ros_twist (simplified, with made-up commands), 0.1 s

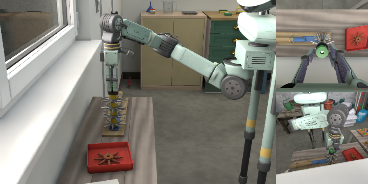R 742 154 206, 0 0 -100, -7 100 0, 45. Base. Camera 521 1411 644, 9 -93 -35, -100 -9 0

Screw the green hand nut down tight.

twist: {linear: {x: -0.001, y: 0.001, z: -0.005}, angular: {x: 0.01, y: -0.01, z: 1.60}}
gripper: {position: 0.045}
cmd_vel: {linear: {x: 0.000, y: 0.000}, angular: {z: 0.00}}
